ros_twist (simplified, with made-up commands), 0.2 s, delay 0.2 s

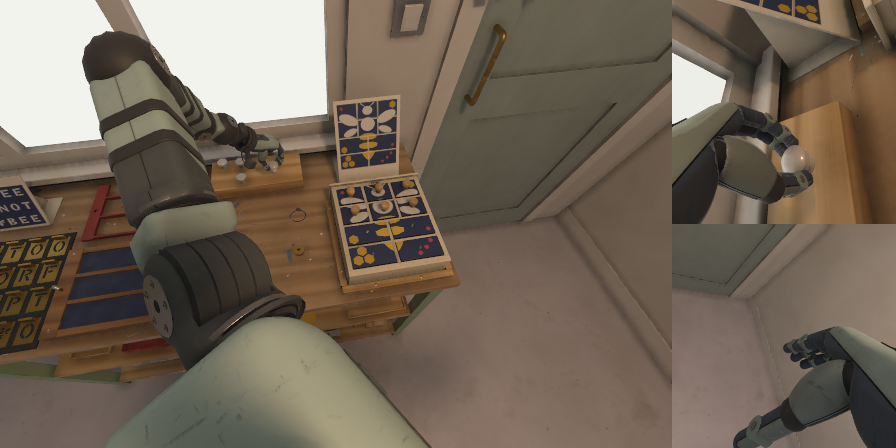R 430 -355 359, 0 0 -100, 100 0 0, 81, tips 13 -10 103, 18 89 104, 3 90 105, -11 90 102. L 367 606 95, -1 1 -100, -100 -1 1, 23, tips 12 -21 104, 20 -57 105, 6 -57 105, -8 -36 47. Base. Head 47 58. Camera 100 53 715, 36 38 -85, 73 -69 0

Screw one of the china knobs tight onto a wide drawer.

right_twist: {linear: {x: -0.001, y: -0.002, z: 0.000}, angular: {x: 0.00, y: 0.00, z: 0.00}}
right_gripper: {position: 0.081}
right_thumb: {thumb_x: 0.000, thumb_y: 0.000, thumb_z: 0.000}
right_index: {index_x: 0.000, index_y: 0.000, index_z: 0.000}
right_middle: {middle_x: 0.000, middle_y: 0.000, middle_z: 0.000}
right_ring: {ring_x: 0.000, ring_y: 0.000, ring_z: 0.000}
left_twist: {linear: {x: 0.017, y: -0.171, z: 0.043}, angular: {x: 0.00, y: -0.01, z: 0.82}}
left_gripper: {position: 0.008}
left_thumb: {thumb_x: 0.000, thumb_y: 0.000, thumb_z: 0.000}
left_index: {index_x: 0.000, index_y: 0.000, index_z: 0.000}
left_middle: {middle_x: 0.000, middle_y: 0.000, middle_z: 0.000}
left_ring: {ring_x: 0.000, ring_y: 0.000, ring_z: -0.007}
cmd_vel: {linear: {x: 0.000, y: 0.000}, angular: {z: 0.00}}
head: {pan: 0.00, tilt: 0.00}
